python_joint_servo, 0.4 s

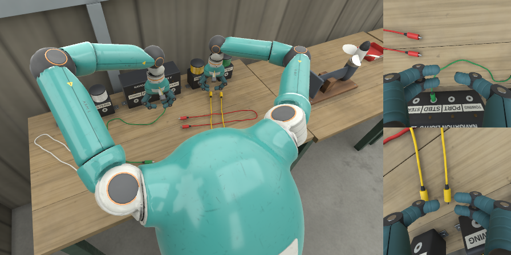R joints 95 73 -68 100 92 -86 -14, 522 -260 864, -1 2 -100, 46 89 1, 22, tips 0 -20 129, 12 19 131, -12 19 131. L joints 139 45 -105 103 -64 68 160, 455 20 930, 1 0 -100, 11 99 0, 22, tips 0 20 130, 12 -19 131, -12 -19 131. Torso joints 405. Base. Camera -175 189 1614, 55 -28 -79, -42 -91 2
right.servo_j([1.654, 1.270, -1.185, 1.740, 1.613, -1.504, -0.238])
right.gripper.move(0.022)
right.move_thumb(0.000, -0.020, 0.129)
right.move_index(0.012, 0.019, 0.131)
right.move_middle(-0.012, 0.019, 0.131)
left.servo_j([2.430, 0.783, -1.836, 1.791, -1.124, 1.179, 2.794])
left.gripper.move(0.022)
left.move_thumb(0.000, 0.020, 0.130)
left.move_index(0.012, -0.019, 0.131)
left.move_middle(-0.012, -0.019, 0.131)
torso.move(0.405)
base.move(0.000, 0.000, 0.000)

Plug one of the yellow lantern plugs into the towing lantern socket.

right.servo_j([1.609, 1.245, -1.199, 1.723, 1.572, -1.459, -0.242])
right.move_index(0.012, 0.019, 0.130)
right.move_middle(-0.012, 0.019, 0.130)
left.move_index(0.012, -0.019, 0.130)
left.move_middle(-0.012, -0.019, 0.130)
